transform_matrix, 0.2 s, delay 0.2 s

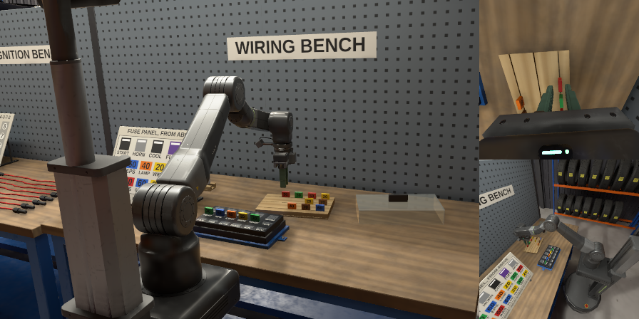R 774 14 75, -1 0 -100, 98 19 -1, 23. Base. Camera -799 -688 659, 84 47 -27, 47 -88 -6
matrix: -0.193 0.981 -0.006 0.774 0.981 0.193 -0.001 0.014 0.000 -0.006 -1.000 0.075; gripper: 0.023
base: 0.000 0.000 0.000

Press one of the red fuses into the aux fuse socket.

matrix: -0.192 0.981 0.001 0.775 0.981 0.192 0.000 0.014 0.000 0.001 -1.000 0.068
